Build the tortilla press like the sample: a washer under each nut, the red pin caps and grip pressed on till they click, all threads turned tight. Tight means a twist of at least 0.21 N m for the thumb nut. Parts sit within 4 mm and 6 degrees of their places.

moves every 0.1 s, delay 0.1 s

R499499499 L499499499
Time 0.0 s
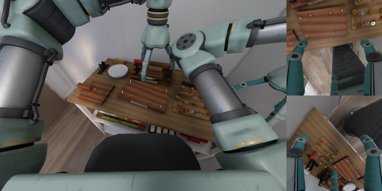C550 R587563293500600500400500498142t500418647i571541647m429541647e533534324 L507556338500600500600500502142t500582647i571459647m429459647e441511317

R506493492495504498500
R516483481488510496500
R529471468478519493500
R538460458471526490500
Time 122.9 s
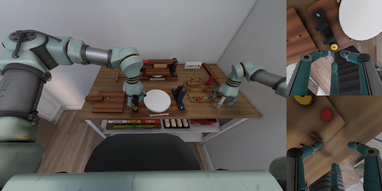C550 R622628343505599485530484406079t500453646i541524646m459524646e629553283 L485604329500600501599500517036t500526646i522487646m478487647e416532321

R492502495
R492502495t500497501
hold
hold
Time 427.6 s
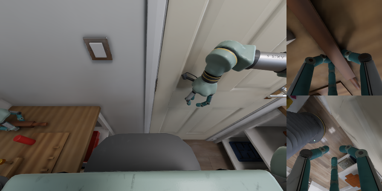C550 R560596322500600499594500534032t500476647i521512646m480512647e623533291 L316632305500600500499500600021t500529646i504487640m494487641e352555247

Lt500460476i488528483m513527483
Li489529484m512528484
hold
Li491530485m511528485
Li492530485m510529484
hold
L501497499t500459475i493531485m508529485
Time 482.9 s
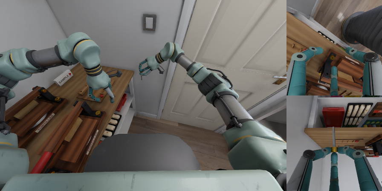C551 R492601392429568517446463424009t500483646i515509646m497502640e572570323 L450594328502600497579496439068t500542646i536479646m464479647e384542304

hold
hold
hold
hold
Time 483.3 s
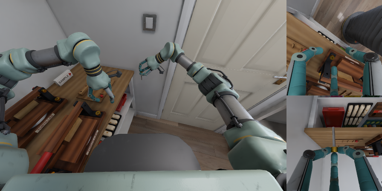C550 R492600392429568517446463424009t500483646i515509646m497502640e572570323 L450593327502600497579496439068t500542646i536479646m464479647e384542304

L491505509507505496500t500498500i498501500m502502500
L482512519514511491500t500489500i491505500m509506500
L472518529520516487500t500488500i490506500m510506500
L466521534524520485500t500488500i490506500m511506500
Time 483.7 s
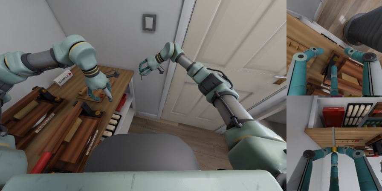C551 R492601392429568517446463424009t500483646i515509646m497502640e572570322 L447596331507600504575497434057t500536647i532481646m468482647e380544301

L463523537526521485500t500493500i493504500
L462524539528521485500t500490497i488507496m512507496
L463524539529520486500t500497500i498501500m503502500
L463524539531519487500t500494498i492505497m508505497
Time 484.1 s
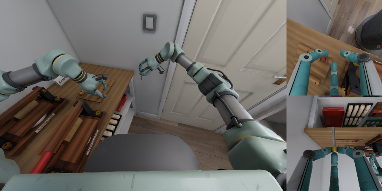C550 R492600392429568517446463424009t500483646i515509646m497502640e572570323 L437603344527593526559506419031t500524645i520488645m480488645e368553286

L463525539532518489500t500482492i478513488m522513487
L464527538532516490500t500497499i496503499m505503498
L469531532527513492500t500489496i486508493m514508493
Rm499500500 L477536524520509494500t500512506i513492508m486492508
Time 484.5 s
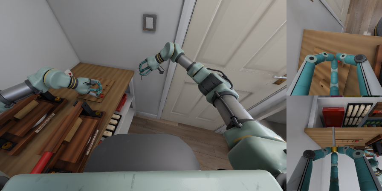C550 R492600392429568517446463424009t500483646i515509646m497502640e572570323 L426611356545576547544526414006t500514642i509495640m492496640e360562272

L486539514513505497500i512493506
L494537506
Ri489486491m502499499 L499526501
L501514499
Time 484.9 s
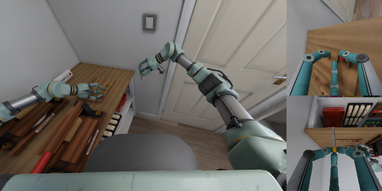C551 R492601392429568517446463424010t500483646i515509646m496502640e572570323 L421623362551567554540537416030t500524647i519489646m481489646e360568268

hold
Ri489485492m500501501 L501500499500500500500
hold
hold
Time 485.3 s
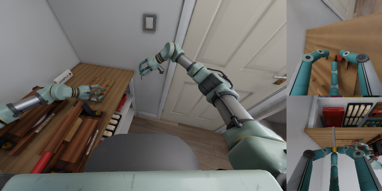C550 R492600392429568517446463424009t500483646i515509646m497502640e572570323 L421625362551567554540537416032t500524647i521488647m480488647e360570268

L502498499
L502499499
R501498498m500499499 L503502499
L503506499
L503510499
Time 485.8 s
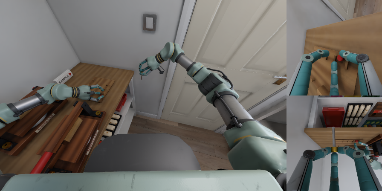C550 R492600392429568517446463424010t500483646i516509646m497502640e572570323 L422626362551567554540537416032t500524647i521488647m479488647e360570268

Ri488486491m501499499 L502511499
L501509499
Ri489485491m500501500
hold
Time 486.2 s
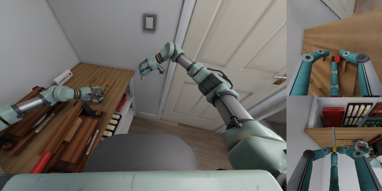C551 R492600392429568517446463424009t500483646i515509646m497502639e572570323 L422629362551567554540537416032t500524647i521488647m479488647e361572269

hold
Ri489486492m501499499 Lt500495500i496502500m504502500
Lt500494500
Lt500494500i496502500m504503500
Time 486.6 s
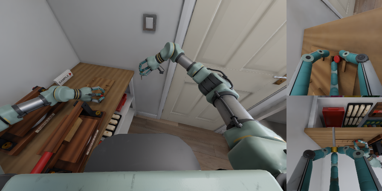C550 R492600392429568517446463424009t500483646i515509646m497502639e572570323 L422630362551567554540537416028t500522647i519489647m481489647e361572269

Rm500501501 Lt500498500m502501500
Lt500496498i496503498m504503498
Lt500493496i492505496m509505495
hold
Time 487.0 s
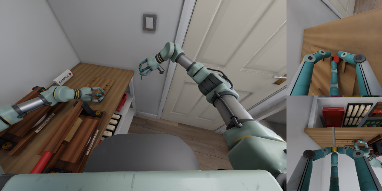C550 R492600392429568517446463424010t500483646i515509646m497503640e572570323 L422630362551567554540537416021t500519647i515491646m484490646e361572269

Rm501498499 Lt500494498m506505497
hold
Rt500511495m500499500 Lm504507498
hold
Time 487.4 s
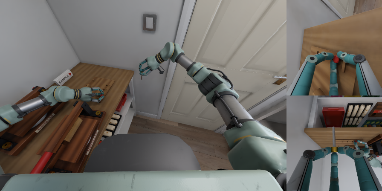C550 R492600392429568517446463424009t500483646i515509646m497502640e572570323 L422630362551567554540537416014t500517646i509495643m486489645e361572269

hold
R494499488509491497500 L501490499
R487500478518482495500t500512494m500501500 L501481498
R481501469526474492500 L501463498499500499500
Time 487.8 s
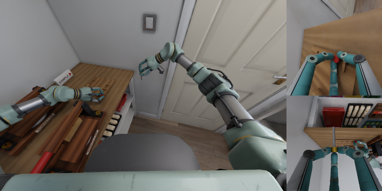C551 R491600391429568517449466421009t500483646i515509646m497502640e573570323 L422629362551567554540537416014t500517646i509495643m486490646e361572268

R479501465529470492500 L499451496497498498500m504508497
R478501464530468491500m501499499 L495447492489492493500
R478502463530468491500 L490452486480486487500
R478501464530468491500 L486462481472481482500
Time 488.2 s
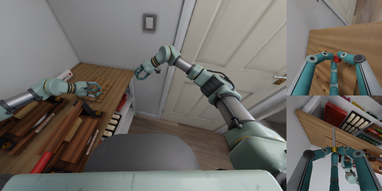C550 R485601381430570516475497403009t500483646i515509646m497502640e575571322 L421616361551568552545531416014t500517647i509495643m485490646e359567267

R477501463530468492500m500500501 L484470479469478480500
R477501464530467492500 L483476479468477480500
R477501463529467492500 L483478479467476480500
R478501464529467492500 L483479479467476481500
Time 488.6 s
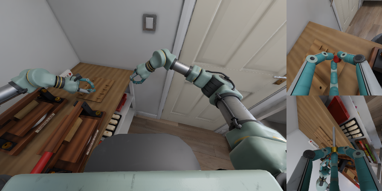C550 R477602370431571515510529405010t500483646i515509646m497502640e576571322 L416607355555572542566493425014t500517647i509495643m485490646e357561264

R478501464529467492500m501500499 L483479478466475483500
R478501464529467492500 L483479478465475485500
R477501463529466493500 L483479478465475486500
R477501463529466493500 L483479479465475487500
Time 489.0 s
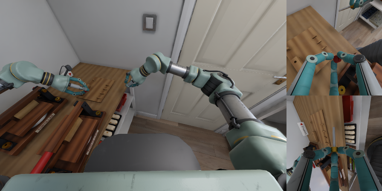C550 R470603359433573513544554428010t500483646i515509646m497502640e575569322 L410601348559575530578457454014t500517647i509495643m485490646e356558262

R477501464529466493500 L484480479465475487500
R478501464529466493500 L483482479464475488500
R478502464528466493500 L483485478464475489500
R477501463528466493500 L483490478463475491500
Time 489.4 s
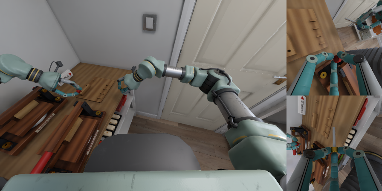C550 R463604348434574512568566468010t500483646i515509646m497502640e571566324 L405595341563575518577436497014t500517647i509495643m485490646e356556261

R477501463528466493500 L483496478463475493500
R477501463528466493500 L483503479463475495500
R478501464528466493500 L484511479463475497500m503508497e501499505
R478501464528466493500i490486493m501499499 L484521479462475498500e502502506
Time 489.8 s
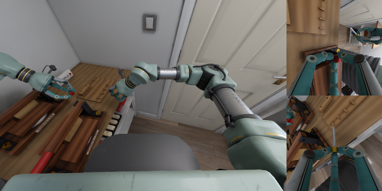C550 R456605337436576511576563515010t500483646i515509646m497503640e565561326 L399595335566575506566438542014t500517647i509495643m485490646e356555261

R478501464528466494500 L485530479463476499500e502504506
R477501464528465494500 L491531481468480500500
R477502464526466494500 L498527484475484501500
R477501470522471495500 L503516489484490501500
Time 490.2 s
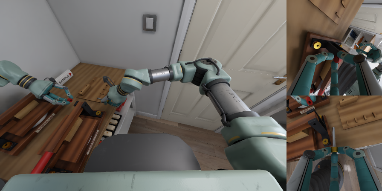C550 R449606326437577510566546559010t500483646i516509646m497502640e557555327 L395604328567574494550460577015t500517647i509495643m484491646e356556261

R478500477517477496500 L504508493
R484499486511486497500
Lm506506497
R497499497502497500500
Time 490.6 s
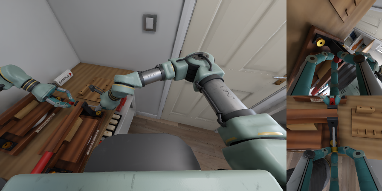C550 R442607320438578509551531580010t500483646i516509646m497502640e548550328 L395607326568573490545469584015t500517647i509495643m484491646e356557261

hold
hold
hold
R501498498
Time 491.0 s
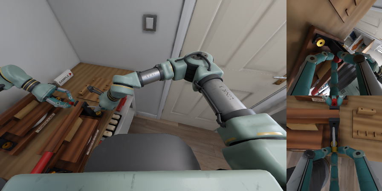C550 R442607319438578509550530581010t500483646i516509646m497502640e546550328 L395607326567573490546469583015t500517647i509495643m484491646e356557261

hold
R501498498500501501500
R500498499500501502500
R500499499499502503500i489486492m502499498
R499499499499503504500
R499499498498503504500
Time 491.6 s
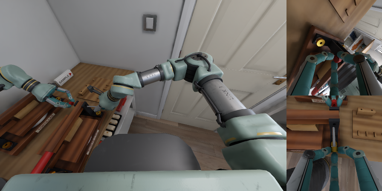C550 R441607319437577509550531581009t500483646i516509646m497502639e547550328 L395607326567573490546469583015t500517647i509495643m484491646e356557261

R498499498498503505500
R498499498
R496500499499502503500m501500500
R495499499
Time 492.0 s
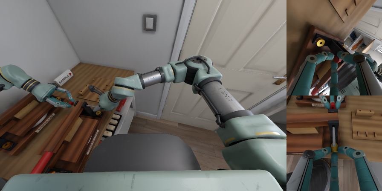C550 R440607319434575510551535578009t500483646i516509646m498502638e548554328 L395607326567573490546469583015t500517647i509495643m484491646e356557261

R493499500
R493498500
R493498500
R494498500
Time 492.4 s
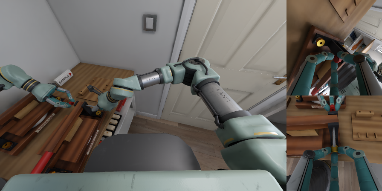C550 R438607319433574510552536578009t500483646i516509646m498502639e546555327 L395607326567573490546469583015t500517647i509495643m484491646e356557261

R494498500
R493498500
R493498500
R493498500
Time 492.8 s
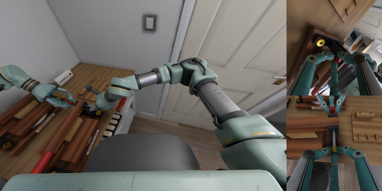C550 R436607320433574510552536578009t500483646i516509646m498502639e544555327 L395607326567573490546469583015t500517647i509495643m484491646e356557261

R493498500500500501500
R493498499
R493499500
R494499500t501512494i488486492m500500501
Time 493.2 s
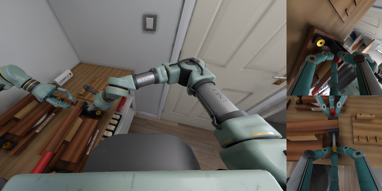C550 R433607320433574510551536578009t500483646i516509646m498502639e542555327 L395607326567573490546469583015t500517647i509495643m484491646e356557261

R494499500
R494498499
R493498500
R493498500
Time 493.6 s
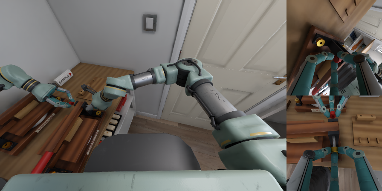C550 R431607321433573510551537578009t500483646i516509646m498502639e540555327 L396607326567573490546469583015t500517647i509495643m484491646e356557261

R493498500
R493498500
R493498500
R493498500
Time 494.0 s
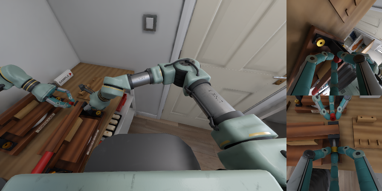C550 R429607321433573510551536578009t500483646i515509646m498502639e538555326 L396607326567573490546469583015t500517647i509495643m484491646e356557261

R493498499
R494498500
R494498500
R494498500
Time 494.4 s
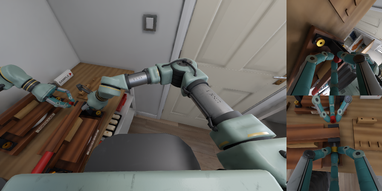C550 R426607321433573510551536578009t500483646i515509646m498502639e535555326 L396607326567573490546469583015t500517647i509495643m484491646e356557261

R493498499
R494498499
hold
R499498499
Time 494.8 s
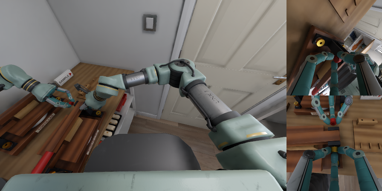C550 R424607321433573510551537578009t500483646i515509646m498502639e533555326 L396607326567573490546469583015t500517647i509495643m484491646e356557261

R501498499t501511495i489486492
hold
hold
hold
hold
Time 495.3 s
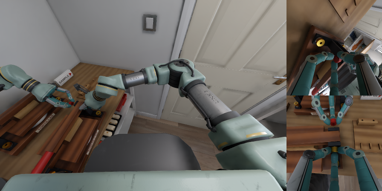C550 R423607321433573510551536578009t500483646i515509646m498502639e533555325 L395607326567573490546469583015t500517647i509495643m484491646e356557261

hold
Rt500507497i492492495
R501498499t500501500i499498500
Rt500499500i501500500m499501500 Li500500501m506505497
Rt500497500i502501500m497501500
Rt500496500i503501499m496502500
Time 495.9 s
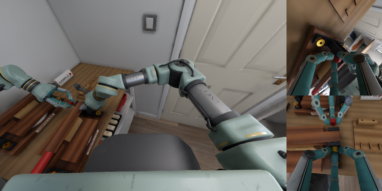C550 R423607322433573510551536578011t500483646i517511647m497503639e533555326 L395607326567573490546469583015t500517647i509495643m485491646e356557261

Rt500494500i504501499m492504502
Rt500493501i504501500m489506505
Rt500492502i502500501m488506506
R501497499t500492502m490505505
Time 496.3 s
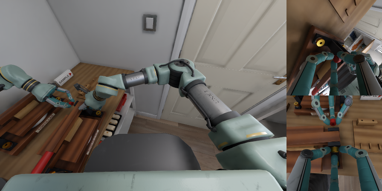C550 R424607322433573510551536578022t500480645i520512646m488507642e533555326 L395607326567573490546469583014t500517646i509495644m485490646e356557261

R501492499502499502500t500495502
R502487500503498503500t500501500m496502501
R502484500504497504500
R501484501503497504500 Lm505507497
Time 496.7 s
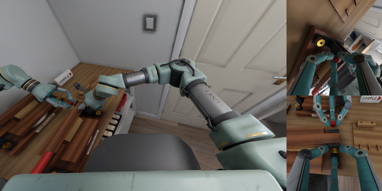C550 R424605322431572510550536579032t500474647i521512647m481511646e534555326 L396607326568573490546469583014t500517646i509495644m485490646e356557261

R498488500
R496493500m499500501
R496496499
hold
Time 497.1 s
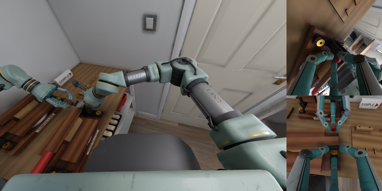C550 R423601322429570510547536581032t500476647i521512647m479512646e534554326 L395607326567573490546469583014t500517646i509495644m485490646e356557261

hold
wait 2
R501499499
hold
R498499499
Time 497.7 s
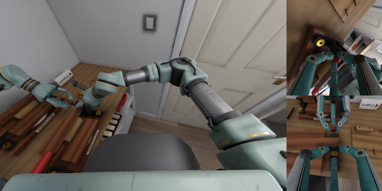C550 R422601322429570510547536581032t500476647i521512647m479512647e534554326 L396607326567573490546469583014t500517646i509495644m485490646e356557261

R497499499
R495499500
R496499500
hold
